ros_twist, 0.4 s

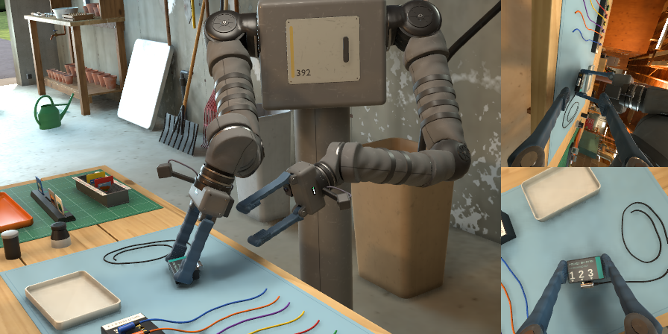R 677 -315 24, 14 -43 -89, -95 -30 0, 69. L 604 -181 72, 56 -78 -28, 17 -23 96, 60. Camera 1882 -133 564, -96 -3 -29, -2 100 -5

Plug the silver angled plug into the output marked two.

right_twist: {linear: {x: -0.001, y: 0.000, z: -0.004}, angular: {x: -0.02, y: -0.02, z: -0.05}}
right_gripper: {position: 0.059}
left_twist: {linear: {x: -0.002, y: 0.024, z: 0.006}, angular: {x: 0.00, y: 0.00, z: 0.00}}
left_gripper: {position: 0.060}
